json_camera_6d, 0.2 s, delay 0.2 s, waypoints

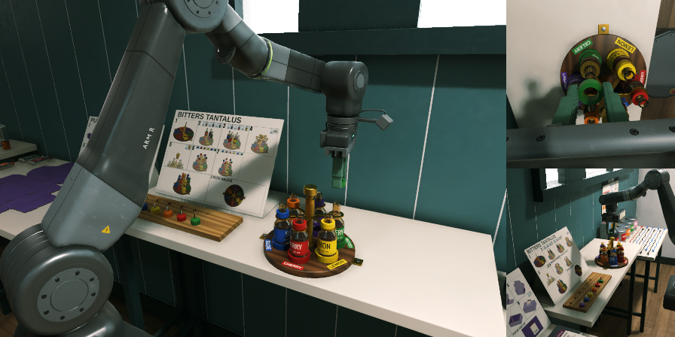R 198 26 798, 3 94 35, -43 33 -84, 30. Base. Camera 494, -2 -94 -35
{"arm": {"position": [0.198, 0.026, 0.798], "rotation": [0.901, 0.130, -0.413, -0.432, 0.325, -0.841], "gripper": 0.030}, "base": [0.000, 0.000, 0.000]}

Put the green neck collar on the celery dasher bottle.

{"arm": {"position": [0.197, 0.032, 0.800], "rotation": [0.901, 0.130, -0.414, -0.433, 0.329, -0.839], "gripper": 0.000}, "base": [0.000, 0.000, 0.000]}
